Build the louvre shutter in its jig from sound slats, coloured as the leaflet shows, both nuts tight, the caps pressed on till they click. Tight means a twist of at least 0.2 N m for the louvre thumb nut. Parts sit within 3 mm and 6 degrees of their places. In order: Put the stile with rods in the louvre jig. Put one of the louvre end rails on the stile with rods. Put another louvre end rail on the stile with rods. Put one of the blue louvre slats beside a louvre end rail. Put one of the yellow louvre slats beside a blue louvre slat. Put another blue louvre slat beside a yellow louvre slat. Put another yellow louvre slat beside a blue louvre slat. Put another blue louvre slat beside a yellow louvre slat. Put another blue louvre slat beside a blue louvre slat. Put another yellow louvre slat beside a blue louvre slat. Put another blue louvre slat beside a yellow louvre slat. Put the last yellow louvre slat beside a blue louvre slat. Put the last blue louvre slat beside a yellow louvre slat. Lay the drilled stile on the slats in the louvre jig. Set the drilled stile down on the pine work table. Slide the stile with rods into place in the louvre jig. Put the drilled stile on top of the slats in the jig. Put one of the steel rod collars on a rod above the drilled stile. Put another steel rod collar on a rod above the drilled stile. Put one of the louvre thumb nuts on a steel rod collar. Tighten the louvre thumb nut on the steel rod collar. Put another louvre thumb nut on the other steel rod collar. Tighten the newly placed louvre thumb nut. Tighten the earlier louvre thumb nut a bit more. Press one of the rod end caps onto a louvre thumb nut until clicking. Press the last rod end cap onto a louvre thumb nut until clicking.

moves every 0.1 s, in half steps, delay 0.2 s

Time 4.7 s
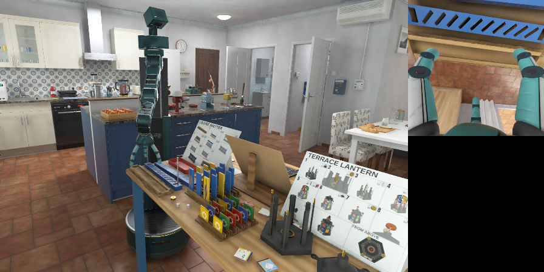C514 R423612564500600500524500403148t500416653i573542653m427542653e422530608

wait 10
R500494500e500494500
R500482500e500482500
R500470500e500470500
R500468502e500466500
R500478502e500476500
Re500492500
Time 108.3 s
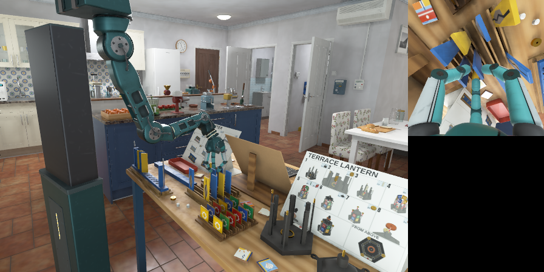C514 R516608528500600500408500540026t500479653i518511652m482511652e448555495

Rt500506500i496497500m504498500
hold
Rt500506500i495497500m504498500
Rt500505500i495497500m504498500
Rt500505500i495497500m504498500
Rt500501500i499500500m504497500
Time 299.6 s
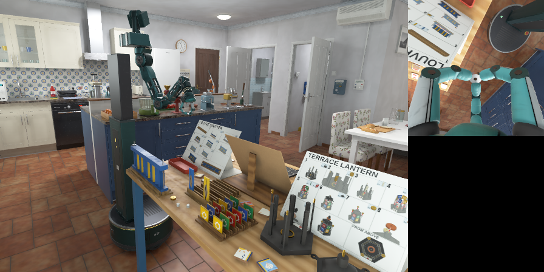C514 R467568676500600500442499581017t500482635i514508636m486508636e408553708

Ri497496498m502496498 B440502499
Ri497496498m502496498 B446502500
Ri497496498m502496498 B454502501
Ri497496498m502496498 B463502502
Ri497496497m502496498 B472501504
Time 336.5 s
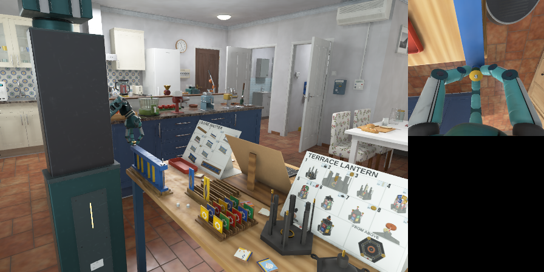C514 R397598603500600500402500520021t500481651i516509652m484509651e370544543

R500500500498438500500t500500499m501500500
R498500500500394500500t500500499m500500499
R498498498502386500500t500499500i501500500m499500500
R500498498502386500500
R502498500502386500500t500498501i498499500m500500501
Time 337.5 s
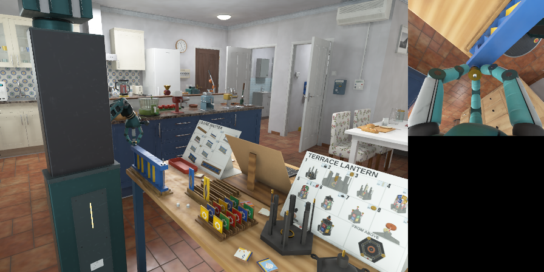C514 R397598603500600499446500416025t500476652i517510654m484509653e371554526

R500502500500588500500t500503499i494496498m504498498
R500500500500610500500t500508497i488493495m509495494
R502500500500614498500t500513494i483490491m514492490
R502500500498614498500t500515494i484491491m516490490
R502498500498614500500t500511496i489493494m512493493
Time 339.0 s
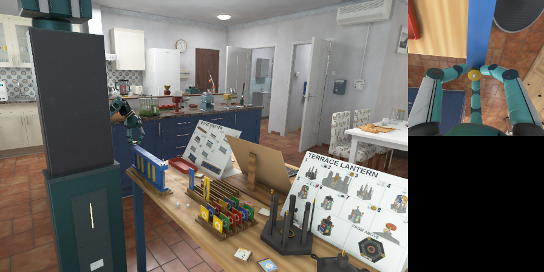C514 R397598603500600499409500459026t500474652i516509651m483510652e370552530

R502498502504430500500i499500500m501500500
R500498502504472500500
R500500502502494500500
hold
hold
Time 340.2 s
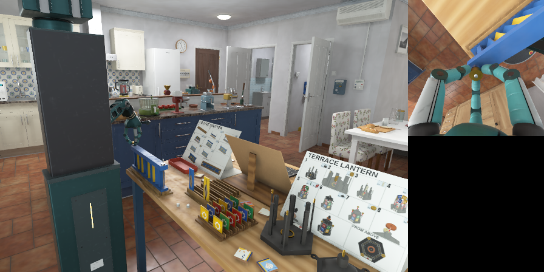C514 R397598603500600500445500416025t500480652i519511652m482510653e371554526

R500500500498614500500t500507496i491495495m510494495
R500500500498614500500t500508496i489494495m511493494
R500500500500614498500t500507497i491495496m509495495
R500498500500614498500t500502500i497498499m503498499
R500498498500598500500t500499500i501500500m499500500
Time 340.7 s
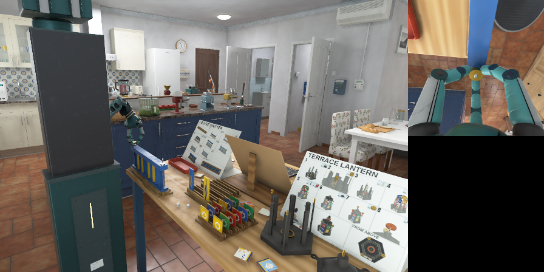C514 R397598603500600500400500499021t500481651i517510652m485509652e370546540

R500498500498522500500t500498500i501501500m499501500
R500500500498438500500t500500499i500500499
R498500498500394502500t500499500i501500500
R498498496500386500500t500498500i502501500m499501500
R500498498502386500500
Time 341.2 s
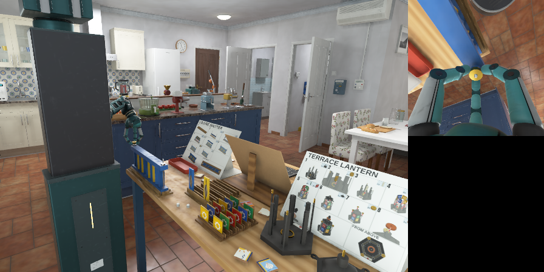C514 R397599603500600499402500518025t500479651i518510652m483510652e370546540

R502500500502386500500t500499501i499499501m502499501
R502502500502386500500t500499501i497498501m504498501
R500500502502394500500m504498500
R500500500502434500500t500499500i495497500
R502500500502482500500t500506498i493496497m507496496
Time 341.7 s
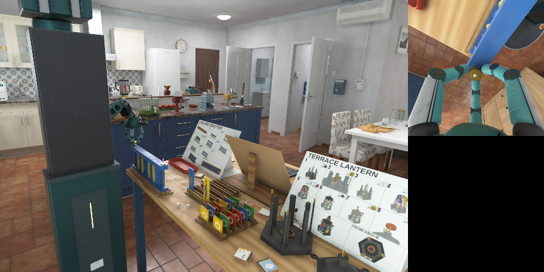C514 R397598603500600499434499425026t500476653i518510653m484509653e371553526

R500500498500542500500t500511495i487492492m513492492
R500500500500588500500t500515494i482490489m519489489
R500500502500608500500
R502498500500614500500t500512495
R502498500500614498500
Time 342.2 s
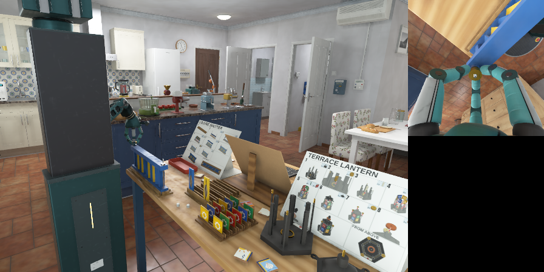C514 R397599603500600500419500441020t500479651i516509652m486508652e370552530

R500498500498614498500t500509496i487493493m514492492
R500498500498614500500t500503499i496497498m505497498
R502498498500598500500t500499500i501500500m499500500
R502498498500522500500t500499500
R500498498500438500500
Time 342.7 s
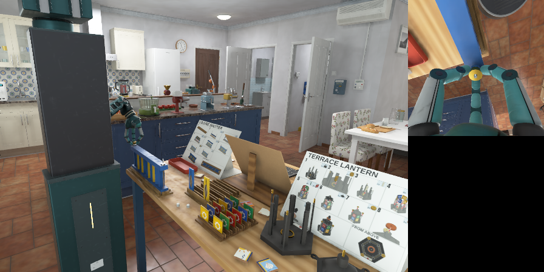C514 R397598603500600500408500538022t500479652i517510652m485509653e371542546

R498498498500394500500i499500500
R498500496500386500500t500498500i501500499m499501499
R500500498500386500500t500500499
R502500500500384500500t500501500
R502500502502384500500
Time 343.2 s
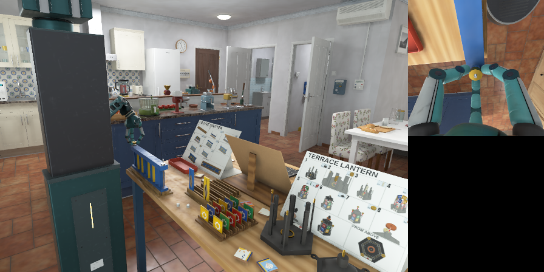C514 R397598603500600499403499478026t500477652i518510652m483510652e369550533

R502500502502392500500
R500498500504430500500
R500498500
R500500500502496500500
hold
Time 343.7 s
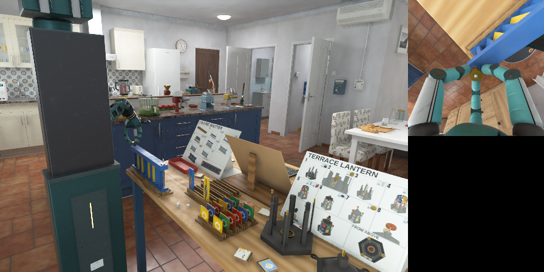C514 R397598603500600499450500413026t500478652i519511652m482510652e371554525

Rt500501501i499499501m502499501
Rt500503501i497498501m503498501
R500500500t500504500m504498500
R498502500500502500500t500503500i499500500m500500499
R498502500500510500500t500505498i493496496m508495496
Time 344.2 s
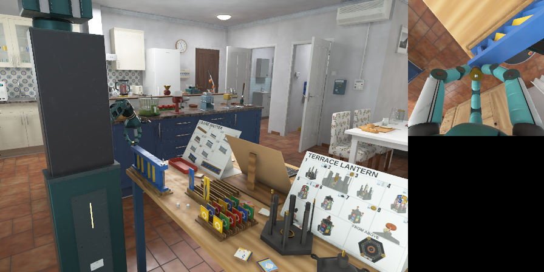C514 R397598603500600500450500413024t500480653i518510653m483510653e371554525

R498502500500546500500t500510495i486492492m514492492
R498502500500586500500t500512494i484491491m517490491
R498500500500608500500t500510495i487492493m514492493
R500500500500614500500t500511495i485492492m516491492
R500500500498614500500t500512494i483491491m517490491
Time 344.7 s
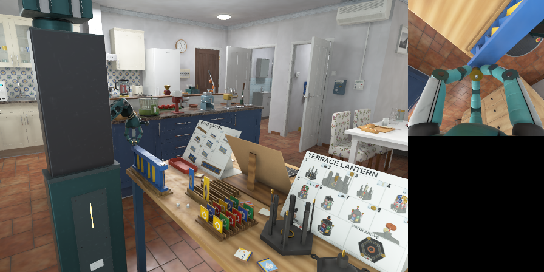C514 R397599603500600500419500441020t500481652i517510652m485509652e370552530

R500500502498614500500t500510496i487492493m514492493
R500500502498614500500t500503499i495497498m505497498
R498500500498598500500t500499500i501500500m499500500
R498500500498522500500t500499500i501501500m499501500
R498500500500438500500t500501500i499500500m501500500
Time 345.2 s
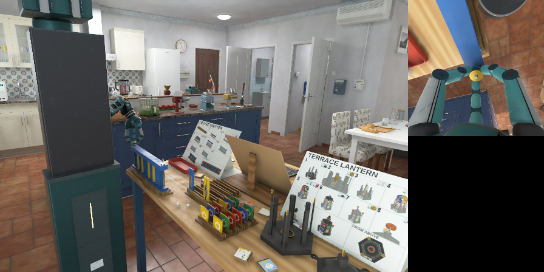C514 R397598603500600500407500538022t500481652i517510652m484509653e371542546

R498500500500394500500t500500499i500500499m500500499
R498498498500386500500t500498500i502501500m498501500
R500498498500386500500t500497499m497502499
R502500500502386500500t500499500i499499500m502499500
R502502500502386500500i496498500m504498500
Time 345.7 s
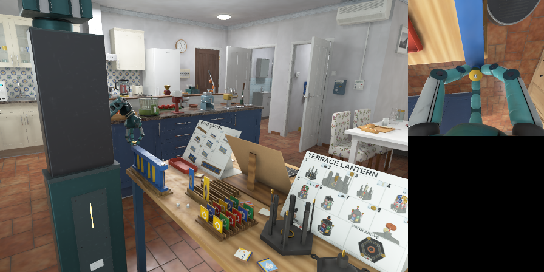C514 R397598603500600499403500477026t500478652i519511652m482510652e369550533

R500500500502396500500t500499500m503498500
R500498500502434500500t500499500i501500500
R502498500502482500500t500505498i494497497m505497497
R500502500500542500500t500511496i488493493m511494494
R500502500500586500500t500511496i486492493m512493493
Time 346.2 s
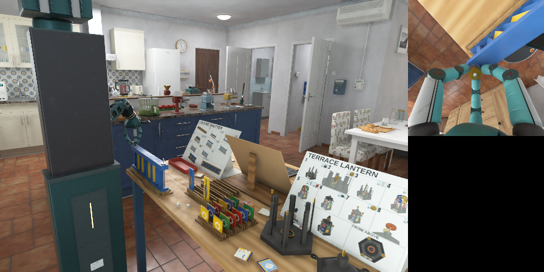C514 R397598603500600500450500414025t500476652i518511653m485509652e371554525

R500500502500608500500i488493494
R500500502500614500500t500510496i487493493m513492493
R500500500498616500500t500511495i485492492m515491491
R502498500498614500500t500509496i488493494m512493494
R502498500498614500500t500503499i496498498m504498498
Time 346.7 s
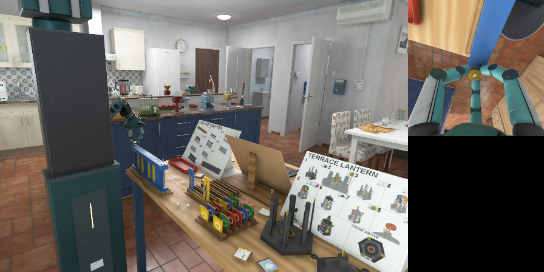C514 R397599603499600501402499478021t500479651i516509651m486508651e369549536

R502498500498600498500t500499500i501500500m499500500
R502498498498522498500t500498500i501501500m499501500
R500500498500438500500t500500499m501500500
R498500498500394502500t500499500m500500499
R500498498500386500500
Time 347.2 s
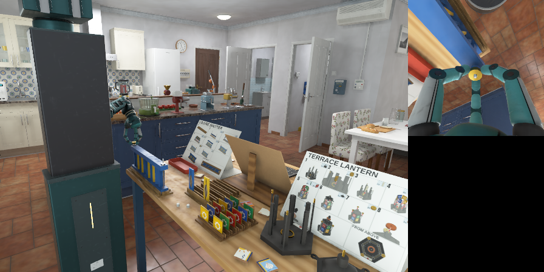C514 R397599603500600500407500537025t500477651i518510652m484509652e370544543

R500500498500386500500
R500500500500386500500t500501500
R502500500502386500500t500502500
R502500500502392500500
R502498500504430500500
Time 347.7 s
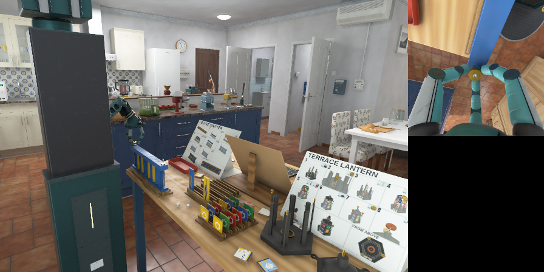C514 R397598603500600498420499440025t500477651i518510652m483510651e370553528

Rm502499500
R500500500502496500500
hold
R500500502t500501501i501501501m498501501
Rt500503501
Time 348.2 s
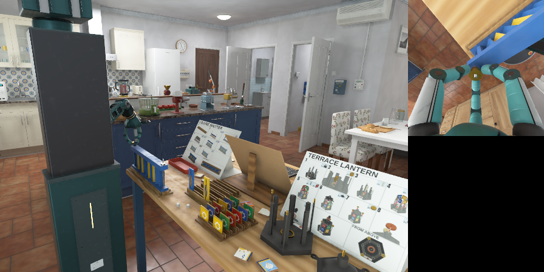C514 R397598603500600500450500413024t500479651i518510652m483510652e371554525

R500502500
Rt500505500
R498502500500508502500t500503498i495497498m505497498
R498502500498546502500t500505497i491495496m509495496
R498500498498586500500
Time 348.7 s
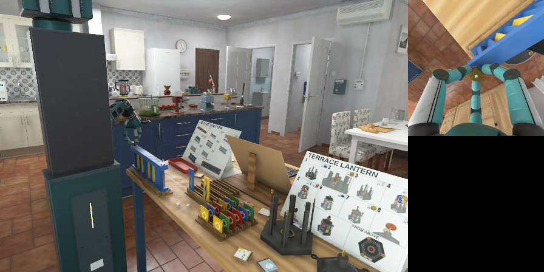C514 R397599603500600500449500414024t500482653i519511653m482510652e371554525

R498500500500608498500t500506497i491495496m508495496
R500500502500614498500t500508497i490494495m510494495
R500500502500614500500t500509496i488493494m511493494
R498498502500614500500t500507497i490494495m509494496
R498498502500614500500t500502499i497498499m503498499
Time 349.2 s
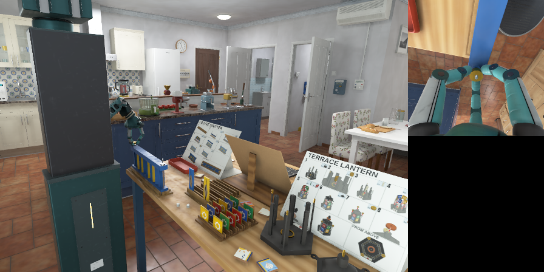C514 R397599603500600500401500488021t500482652i517510652m484509651e369549536

R498498502498600500500t500499500i501500500m499500500
R498498502498522500500t500499500i501501500m499501500
R498500500498438500500t500501500
R498500498500394500500t500501500
R498498498500386500500t500499499i501501500m498501500
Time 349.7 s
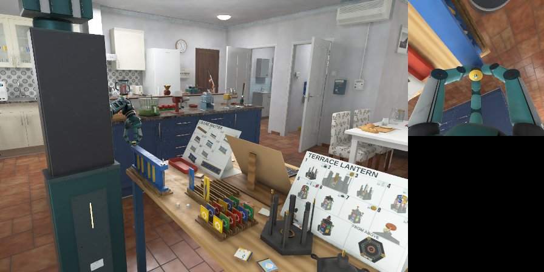C514 R397599603500600500404500528025t500479652i519511652m483510652e370544543

R498500500500386500500
R500502500500386502500t500499500i498499501m499501501
R502500500502388502500t500499501i496498501m499501501
R502500500502394500500i496498500
R502500500502434498500t500499500
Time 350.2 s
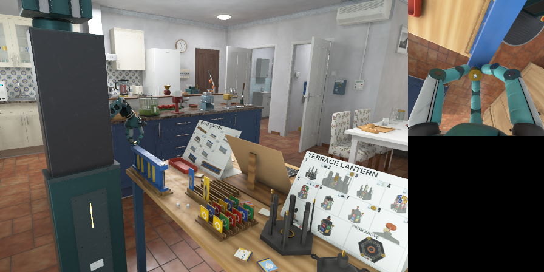C514 R397599603500600499427499432027t500477652i518510653m481511653e370553528

R500498500502482500500t500505498i493496496m507496497
R500500500500542502500t500511495i486492492m514492493
R500502500500586500500t500512495i484491491m515491492
R500500502500610498500t500512495i484491491m513492493
R500498502500614498500t500512495i484490491m513492493
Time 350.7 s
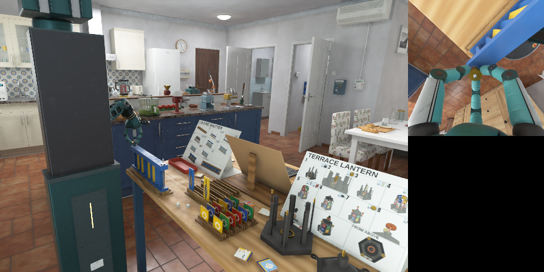C514 R397599603500600500426499433020t500480651i515509652m485509651e370553528

R500498502500614500500
R500498500500614500500t500509496i488493493m510494495
R502498500498616500500t500503499i496497498m503498499
R502498500498600500500t500499500i501500500m499500500
R502498498498522500500t500499500i501501500
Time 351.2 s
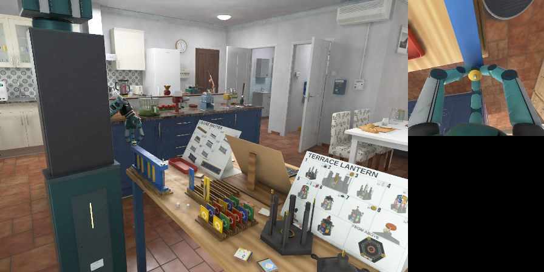C514 R397599603500600501404500529021t500479651i515509652m485509651e370544543

R500500498498438500500t500501500i499500500
R498500498498394500500t500500499i499500500
R500498498500386500500t500499500i500500499m499500500
R500498498502386500500
R500500500502386500500i499500499
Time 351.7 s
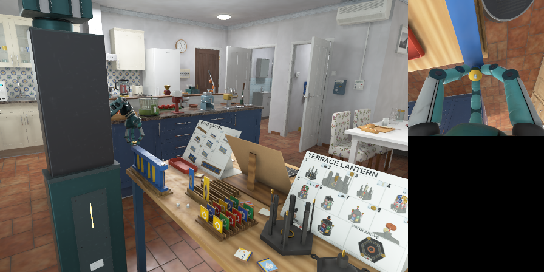C514 R397599603500600499401500487025t500477652i517510652m483510651e369548537

R502502500500386500500t500501500
R502500500500394500500t500502500
R502500500502432500500
hold
hold
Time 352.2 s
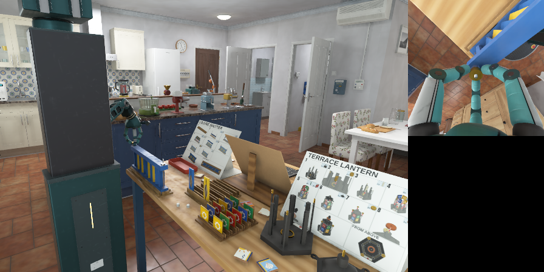C514 R397598603500600499449500414025t500479652i518510652m483510651e371554526

hold
Rt500503501i501501501m497502502
R500500498
Rt500504500m498501501
R500502498500508500500t500503498i495497498m505497498
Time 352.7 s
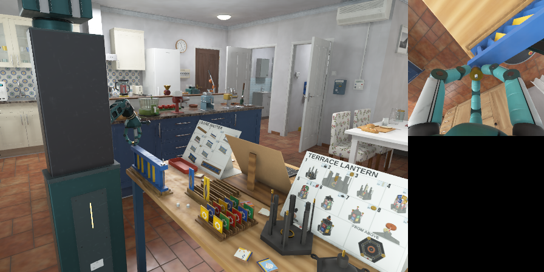C514 R397598603500600500450500413026t500480653i519511653m481511653e371554525

R498502498500546500500t500507496i488493495m512493495
R498502498500586500500t500512494i483490491m517490491
R498500498500608500500t500511495i486492492m513492493
R500500500500614500500t500512494i484491491m514492492
R500500500498614500500
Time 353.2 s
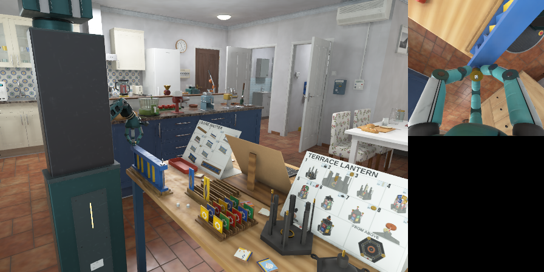C514 R397599603500600500414500449020t500482651i516509652m484509651e370552530

R500500502498614500500t500509496i488493494m511494495
R500498502500614500500t500503499i496497498m504498498
R500498500500598498500t500499500i501500500m499500500
R500498502500522500500t500499500m499501500
R498500502498438502500
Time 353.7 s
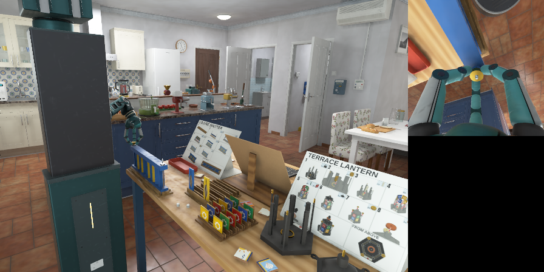C514 R397599603500600500411500545022t500481652i517510652m483510651e371542545

R498500498500394500500
R498498498500386500500t500499500i502501500m499501500
R500498500502386500500t500499499
R500500502502386500500t500499500i499499501m498501501
R500502500502388500500i497498500
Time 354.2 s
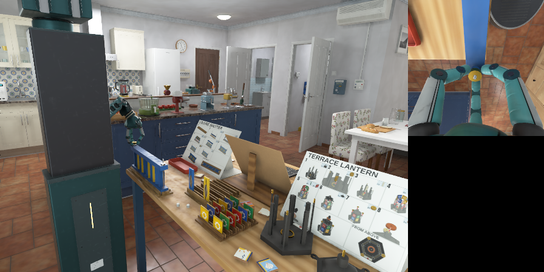C514 R397599603499600499406499467027t500478652i519511652m482511652e369550533

R500500500500394500500t500499501i496498500
R502500498502432498500i498499499m501500500
R502500500502482500500t500506498i492495496m508496497
R500500498500542500500t500511495i486492492m514492493
R500500500500588500500t500512495i486492492m514492493
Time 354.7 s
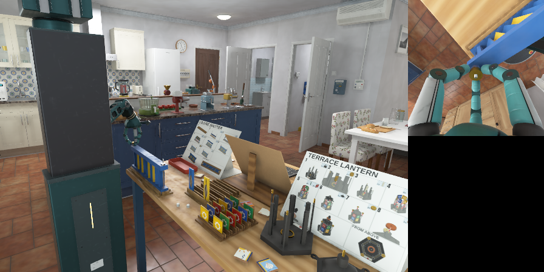C514 R397599603500600500449500414025t500478652i517510652m482510652e371554525

R500500502500610500500t500509496i488493494m510494495
R500498502500614500500t500510496i487492493m511493494
R500498500500614498500t500511495i485491492m513493493
R500498502498614498500t500509496i488493494m511494495
R500498502498616500500t500503499i496498498m504498498
